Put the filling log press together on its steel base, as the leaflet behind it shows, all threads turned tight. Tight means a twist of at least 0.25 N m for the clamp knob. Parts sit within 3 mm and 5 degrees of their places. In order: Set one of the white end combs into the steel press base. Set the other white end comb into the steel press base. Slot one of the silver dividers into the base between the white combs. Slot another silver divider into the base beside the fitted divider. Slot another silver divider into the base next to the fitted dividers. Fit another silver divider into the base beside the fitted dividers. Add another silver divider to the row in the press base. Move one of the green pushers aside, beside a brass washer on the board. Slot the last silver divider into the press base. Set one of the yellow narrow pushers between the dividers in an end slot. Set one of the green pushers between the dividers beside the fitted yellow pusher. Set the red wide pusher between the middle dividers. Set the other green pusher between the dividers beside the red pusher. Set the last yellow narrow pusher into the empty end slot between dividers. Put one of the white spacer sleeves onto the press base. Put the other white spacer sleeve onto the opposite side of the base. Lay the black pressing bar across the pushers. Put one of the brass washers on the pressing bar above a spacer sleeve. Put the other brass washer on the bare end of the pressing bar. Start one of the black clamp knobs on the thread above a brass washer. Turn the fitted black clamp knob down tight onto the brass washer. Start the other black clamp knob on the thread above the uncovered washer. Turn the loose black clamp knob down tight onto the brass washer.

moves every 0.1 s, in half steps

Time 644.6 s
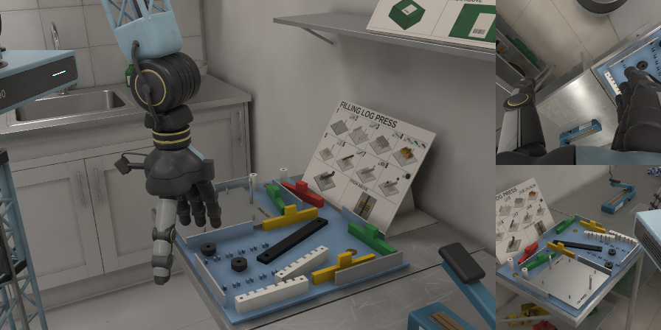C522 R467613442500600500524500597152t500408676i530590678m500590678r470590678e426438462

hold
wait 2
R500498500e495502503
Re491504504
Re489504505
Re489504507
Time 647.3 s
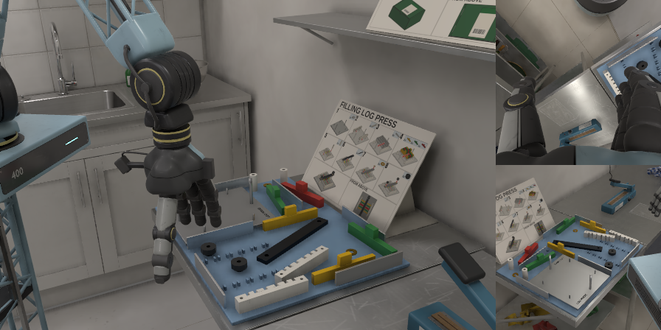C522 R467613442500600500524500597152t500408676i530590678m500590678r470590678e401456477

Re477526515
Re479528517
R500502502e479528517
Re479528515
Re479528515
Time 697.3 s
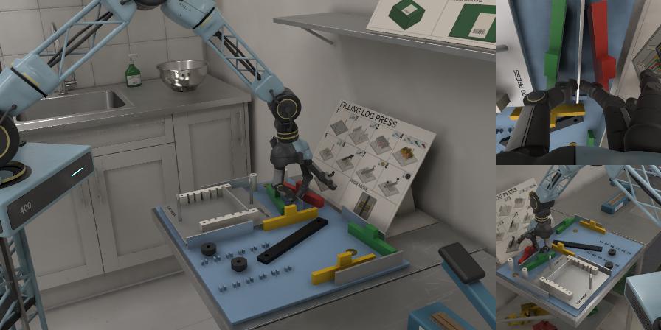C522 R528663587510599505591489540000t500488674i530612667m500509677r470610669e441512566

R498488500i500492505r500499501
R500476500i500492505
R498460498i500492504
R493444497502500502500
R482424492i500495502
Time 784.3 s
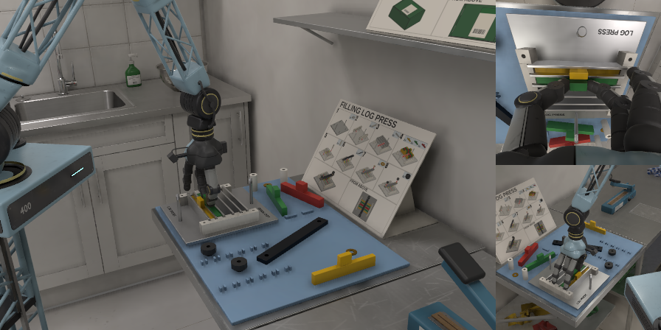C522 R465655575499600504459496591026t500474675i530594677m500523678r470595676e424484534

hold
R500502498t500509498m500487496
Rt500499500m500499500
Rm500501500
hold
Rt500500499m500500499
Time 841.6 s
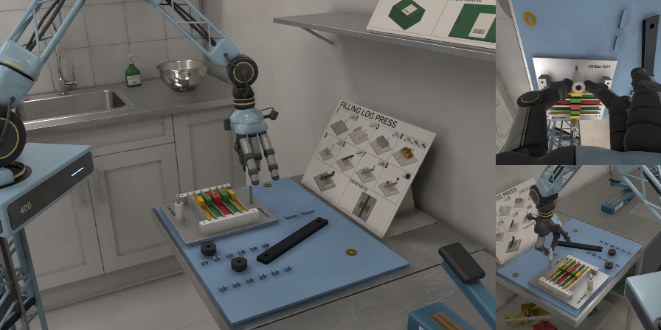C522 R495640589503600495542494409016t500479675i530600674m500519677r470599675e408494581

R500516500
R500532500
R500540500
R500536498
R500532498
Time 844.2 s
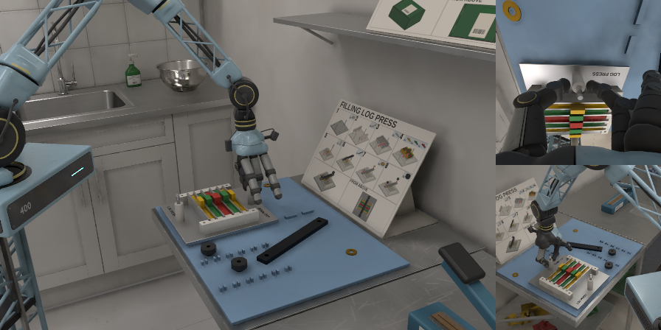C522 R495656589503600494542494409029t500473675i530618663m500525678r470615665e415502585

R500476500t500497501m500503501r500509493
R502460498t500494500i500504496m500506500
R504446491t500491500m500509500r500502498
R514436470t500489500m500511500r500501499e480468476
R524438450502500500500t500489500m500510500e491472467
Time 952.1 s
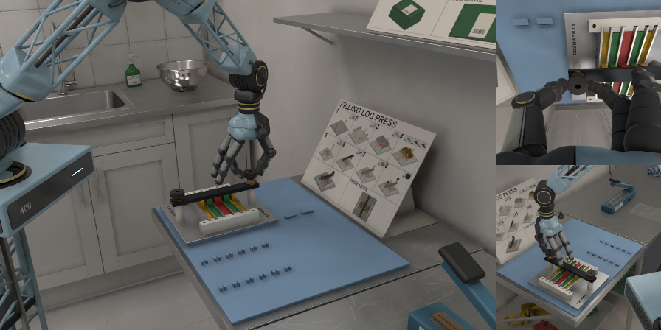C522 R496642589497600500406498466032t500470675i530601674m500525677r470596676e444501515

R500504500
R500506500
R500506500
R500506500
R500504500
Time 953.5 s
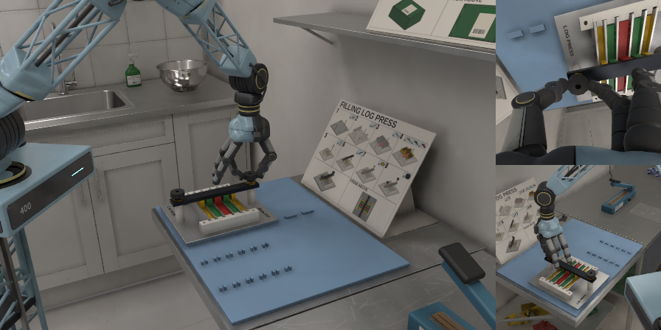C522 R496644589497600500401497484031t500471675i530601674m500526677r470596676e444501518

R500500500500590498500
R500500500500598500500
R500502500500600500500
R500500500500598498500
R500500500500598498500
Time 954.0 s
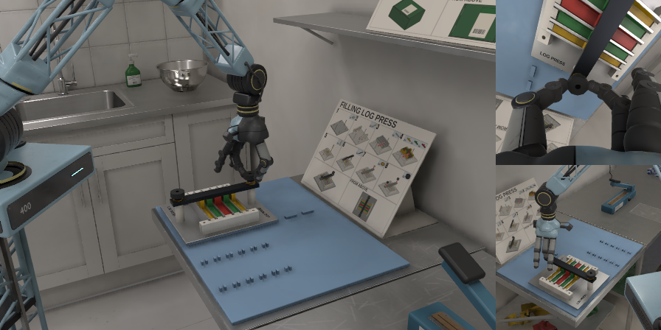C522 R496644589499600502425498566031t500471675i530601674m500525677r470596676e438495528

R500500500502600500500
R502500498502600500500
R500500498500598500500
R500500498498598498500
R500500498500598498500
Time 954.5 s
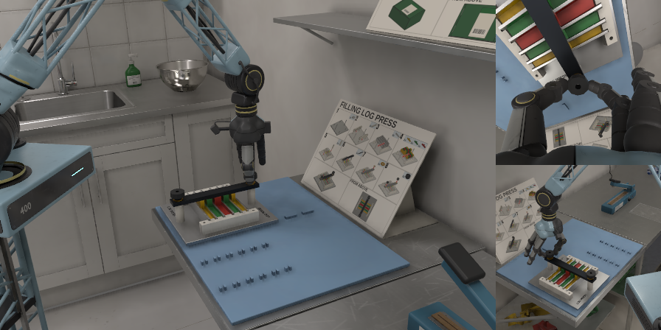C522 R496644589501600503507497600031t500471675i530601674m500525677r470596676e431491539

R500500498500600500500
R500500498500600500500
R500500500500598500500e471496556
R500500498500598498500
R500500498500600498500
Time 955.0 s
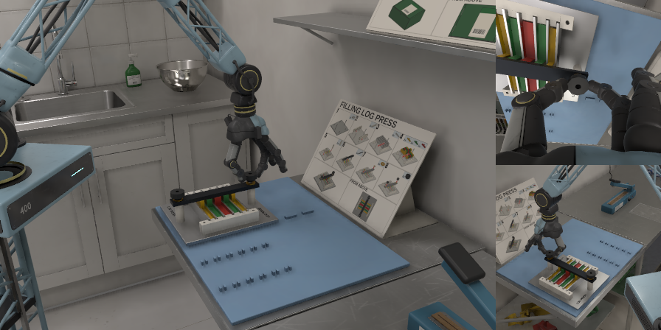C522 R496644588503600500589497546031t500471675i530601674m500526678r470596676e424490553

R500498498500600500500
R500498498500598500500
R498500498500598500500
R498498498500600498500
R498498498500602498500
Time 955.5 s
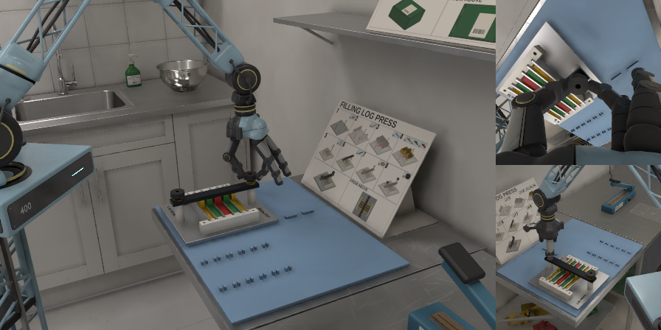C522 R496645588503600498594497465031t500471675i530601674m500526678r470596676e418491566

R498498498502604500500
R500498498502604500500
R500498500500604500500
R498498500500602500500
R500498500500602500500
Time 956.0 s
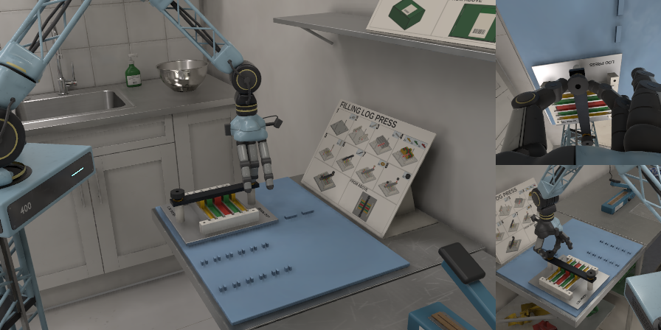C522 R495645588500600497524497403031t500470675i530601674m500525678r470596676e413495578

R500498500500602498500e478522550
R500498502500600498500
R500496500502598500500
R502498500502598500500
R502496502502600500500e483526543
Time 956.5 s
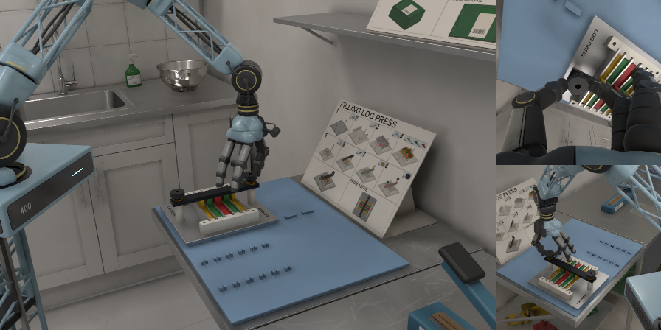C522 R495645588498600498436497423031t500471675i530601674m500525678r470596676e409501589

R502496502502600498500
R502496502502598498500
R502496500500578500500
R502496500500550500500t500511497m500482494r500499500
R502496500502524500500t500505499m500492498
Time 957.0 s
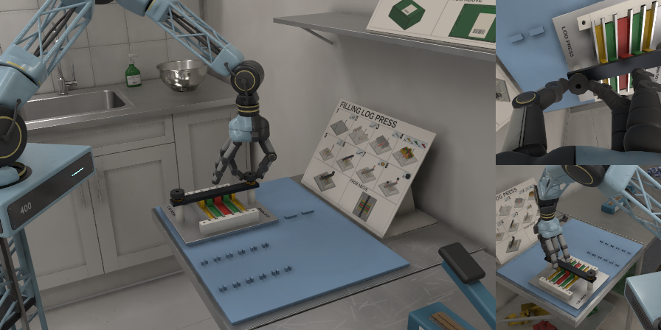C522 R495645588497600500400497491032t500471675i530601674m500526678r470595677e405507598

R502496500502506500500t500499500m500499500r500501500
R500498500500470500500m500501500r500501500
R500500500498428498500t500499500
R500500498498404500500t500499500m500500499
R498500498500400500500t500498500m500500499
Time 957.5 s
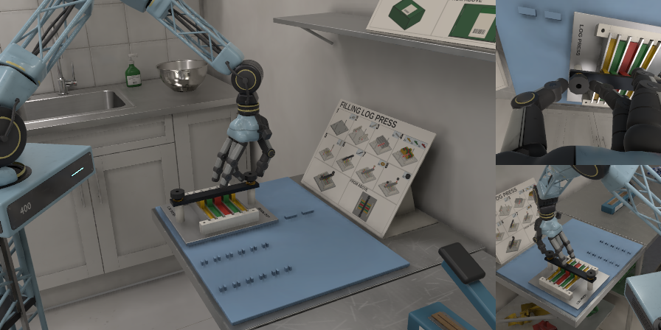C522 R496645588498600499418497443037t500469676i530601674m500530678r470596676e407503594

R498500498500400500500t500495499m500503499e515476464
R498498498498400500500
R498500500498398500500t500497500i500506497m500503500r500507496
R500500500500398500500t500499500i500513491r500516491
R499500496500400500500t500500501i500512492r500520487
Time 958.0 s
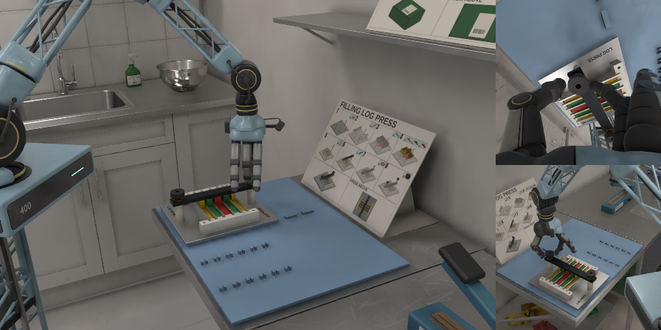C522 R495645588500600497498497400044t500465675i530609669m500532678r470607671e411497583

R500500498500400500500i500507495r500516489
R500500500498400500500i500515488r500513490
R500500498498400500500i500512490r500509493
R500498498500400500500i500508493
R500500498500402502500i500505496r500503498
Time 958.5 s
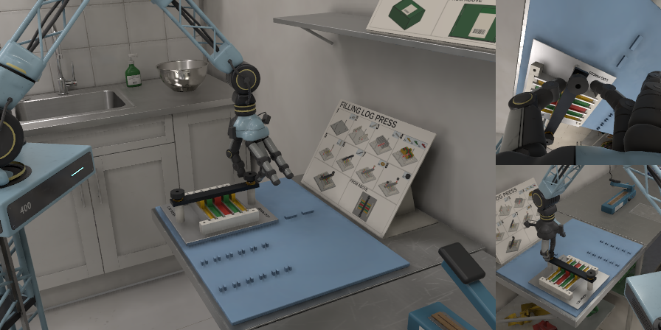C522 R495645588502600497573496432044t500465676i530620661m500533678r470623658e416492571

R500500498500402502500
R500500500500400500500
R502500500500400500500r500501499e519494457
R502500500498400500500
R500500500498400500500
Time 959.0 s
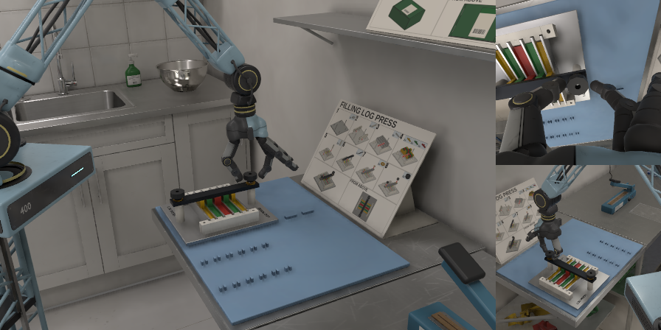C522 R496645589504600499596497528044t500465676i530625657m500533678r470623658e421490559

R500500498500400502500
R502500498500400502500
R502500500500400500500
R500500502500400500500
R500500500500402502500
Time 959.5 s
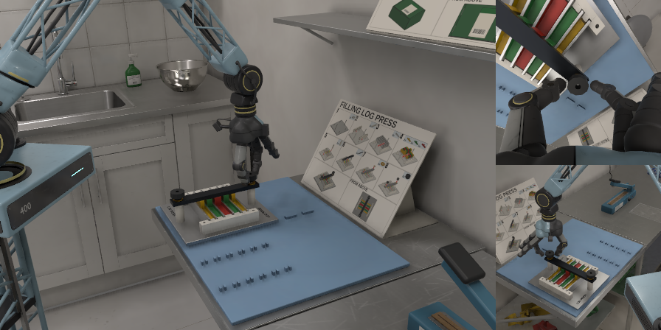C522 R496645589503600502534497594044t500465676i530625657m500533678r470623658e428490545

R500500500500402502500
R498500500500400502500
R498500500500400500500
R500502500500400500500
R500500500500400500500e526516461
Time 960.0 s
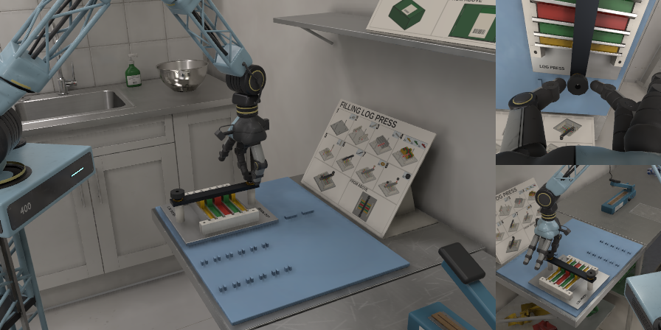C522 R496645589500600503444498583044t500465676i530625657m500533678r470623658e435493532

R500500500500400502500
R500500500500400502500
R500500500500400500500
R500500500500400500500
R498500500500400500500
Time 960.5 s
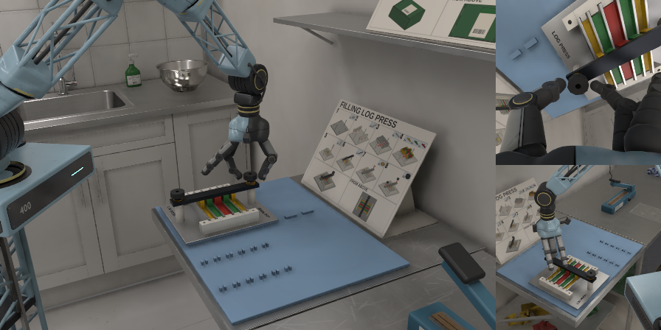C522 R496644589498600501401498513044t500465676i530625657m500533678r470623658e442499521

R500502500500400500500
R498500500500400500500
R498500500500406502500t500501500m500499500
R500500498500438502500t500505500m500496500
R500502500500474500500
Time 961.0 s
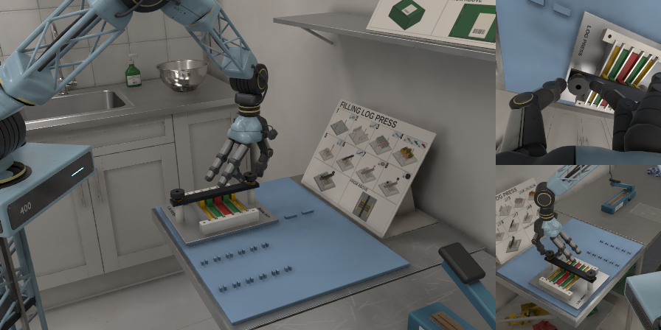C522 R496644588497600499424497435040t500467676i530625657m500531678r470623658e448506511

R498500500t500505500m500496500
Rt500500501m500496500
Rt500504499i500498501m500494499r500501499
Rt500509497i500494505m500487496r500497502
R500500500500504500500t500514495i500493506m500480493r500493506
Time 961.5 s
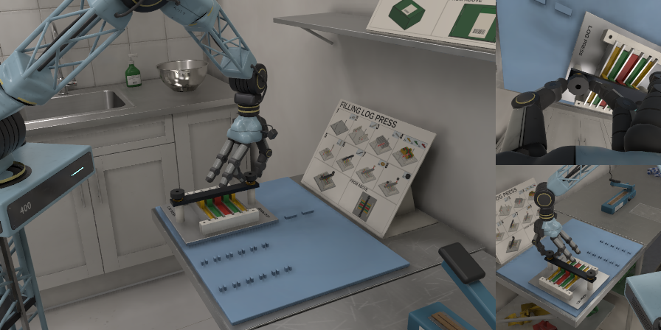C522 R496644589498600499425498434035t500470676i530621660m500528678r470619662e448506511

R500500500500522500500i500492506r500492507
R500498500500544500500t500514496i500492506m500480494r500493505
R500498500500570500500i500492506r500494504
R502498500500590500500i500492505r500494504
R500498500500598498500i500492505r500494504
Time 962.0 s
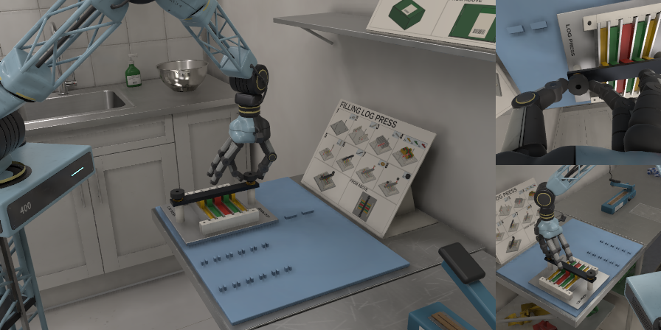C522 R496645589497600501401497487034t500471675i530608669m500528678r470609670e445502516

R500498500500600498500i500492505r500494504
R500498498500600500500i500492505m500480493
R500498498500600500500i500492504r500498501e471476545
R500498500500598498500
R500498500500598498500i500496502
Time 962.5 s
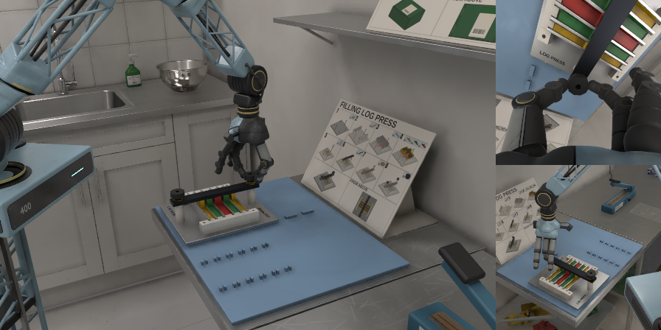C522 R496645589499600502430498571034t500470676i530598675m500527678r470603673e438495528

R500498498500598500500i500497501r500498501
R500498498500600500500
R500498500500600500500
R500498498500598498500
R500498500500598498500r500498501
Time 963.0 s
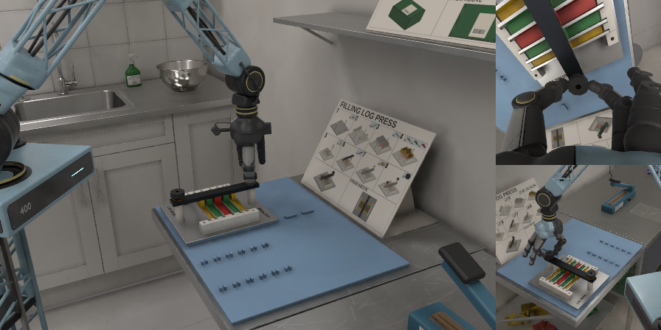C522 R496645589502600503515497599034t500470676i530595676m500527678r470602674e432491539

R500498500500600500500
R500498500500600500500
R500498500500598498500
R500498500500598498500
R500498500502600500500
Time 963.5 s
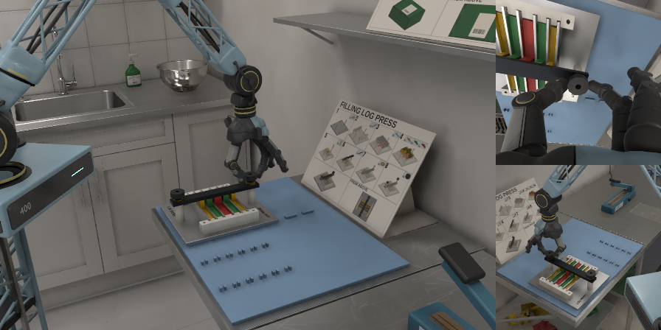C522 R496645588503600501583497555034t500470676i530595676m500527678r470600674e425490552

R500496500502600500500e473500553
R500496500500600500500
R498496500500602498500
R500496500500602498500
R500496500500602500500
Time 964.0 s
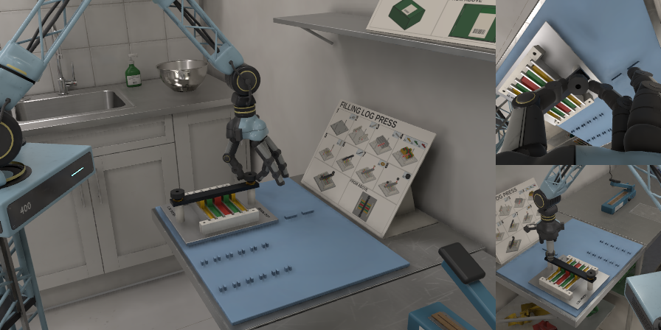C522 R495645588502600498590497456034t500470676i530595676m500527678r470600674e418491566

R500496500500604500500
R500496500500604500500
R500496500500604498500
R500496500500604498500
R500496500502602500500
